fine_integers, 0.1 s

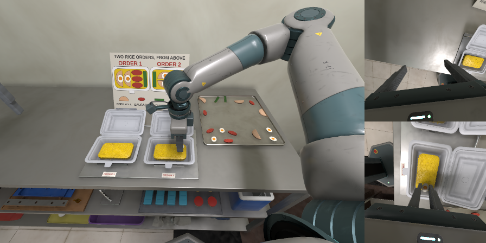R 459 -128 888, 0 0 -100, 94 -35 0, 23. L 645 428 1053, 0 0 -100, 0 -100 0, 128. Base. Head -19 44. Camera 133 -25 1347, 68 -24 -69, -32 -95 0
45887,-12828,88769,25779,17945,-71,2341,64547,42815,105253,31410,20,-36,12800,0,0,0,-3301,7616

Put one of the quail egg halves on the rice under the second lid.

45828,-12914,88499,25780,17943,-73,2139,64549,42802,105256,31424,19,-21,12800,-17,4,5,-3295,7616
